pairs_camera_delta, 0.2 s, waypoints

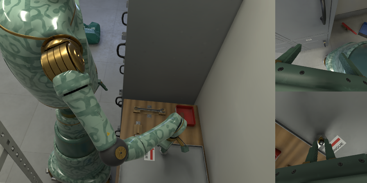R 128 263 1052, -10 64 76, -63 56 -55, 20. L -242 32 1518, 50 61 62, -42 79 -44, 110. Base. Camera 1888, 9 -64 -76

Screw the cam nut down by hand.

R: position x=+0 y=+0 z=+0 rotation rx=+3.0 ry=-18.0 rz=-21.9 | L: position x=+0 y=+0 z=+0 | base forward=+0 left=+0 turn_left=+0.0
